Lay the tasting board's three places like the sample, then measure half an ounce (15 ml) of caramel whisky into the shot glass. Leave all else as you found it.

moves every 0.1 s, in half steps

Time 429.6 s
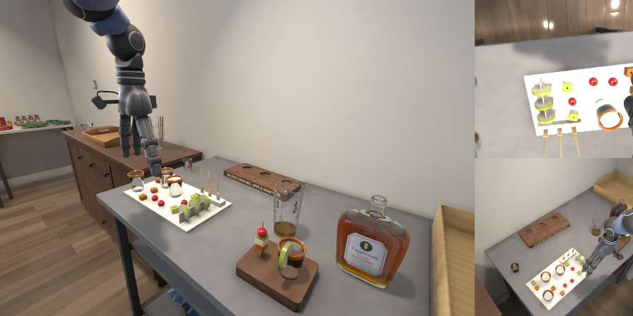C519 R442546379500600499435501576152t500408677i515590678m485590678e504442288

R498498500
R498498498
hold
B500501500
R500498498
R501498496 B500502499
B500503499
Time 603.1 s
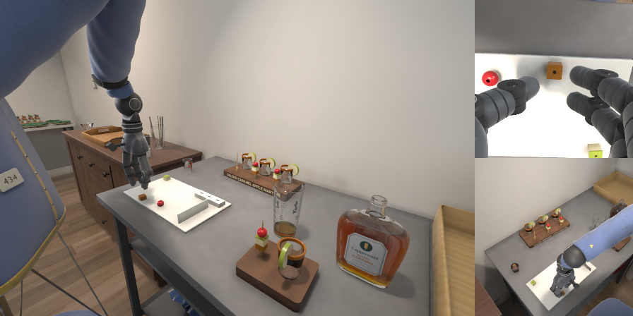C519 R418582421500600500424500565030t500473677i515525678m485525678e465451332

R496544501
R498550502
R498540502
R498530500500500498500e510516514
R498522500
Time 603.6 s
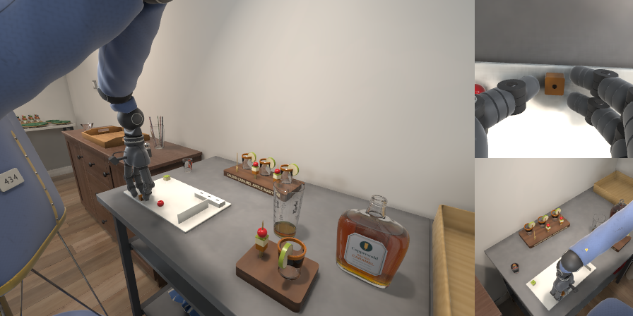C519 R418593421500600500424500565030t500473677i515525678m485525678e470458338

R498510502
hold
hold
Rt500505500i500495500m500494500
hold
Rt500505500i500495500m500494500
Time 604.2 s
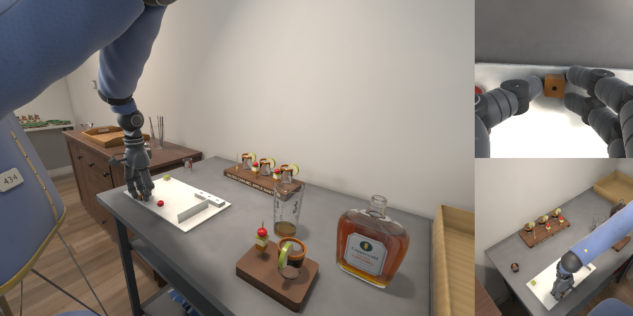C519 R418594421500600500424500565022t500477677i515522678m485520678e470458339

Rt500505500i500495500m500494500
Rt500505500i500495500m500494500
Rt500501500i500495500m500499500
Rt500502499i500499499m500498499
Rt500505498i500497499m500496498
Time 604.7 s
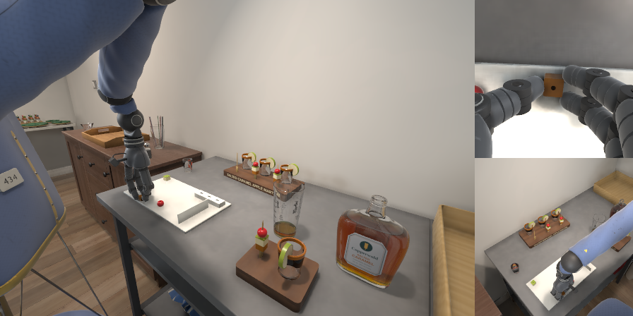C519 R418594421500600500424500565017t500479677i515518678m485518679e470458339

Rt500507497i500497498m500494498
Rm500495498
Ri500496498
Ri500496499
hold
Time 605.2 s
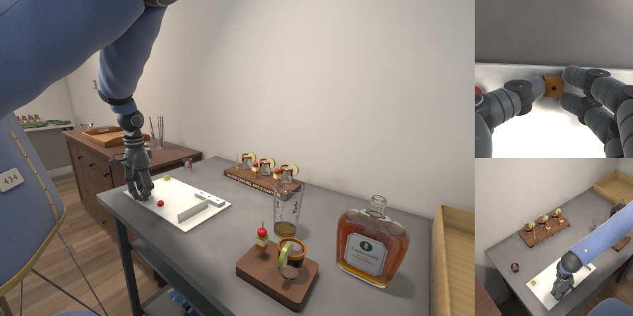C519 R418594421500600500424500565015t500480676i515518678m485517678e470459339

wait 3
R498500502
hold
hold
R500474502
R507450507
R529440523e484474471
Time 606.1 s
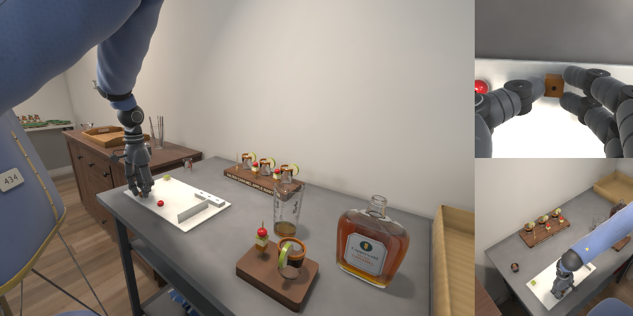C519 R419589421500600500424500565015t500480676i515518678m485517678e468456336

R553450539500502500500e489482482
R572460554e495492495
R583468562500502500500e497498506
R587472562e498500514
R588472560500502498500e497500520
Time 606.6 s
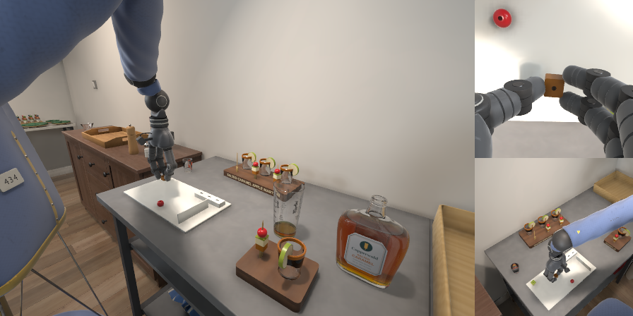C519 R438580434499600500425499566015t500480676i515518678m485517678e466453336

R588470560500504498500e496500528
R585472562e493500533
R585470562e492498537
R587470562501502496500e491500541
R585470562501504496500e490500547
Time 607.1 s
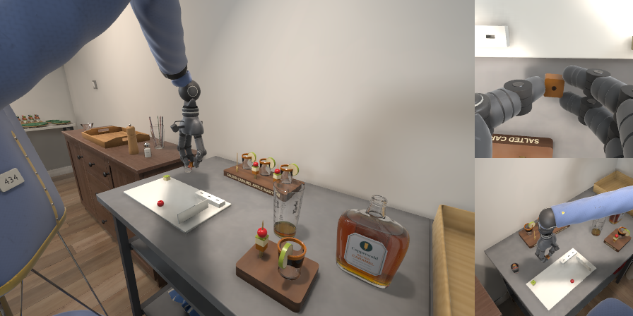C519 R461572450499600500426499567015t500480676i515518678m485517678e464453344

R587474562e490504553
R585472562500502498500e489504557
R585472562500502498500e486506563
R585472562e483508566
R585472562501502496500e482512572
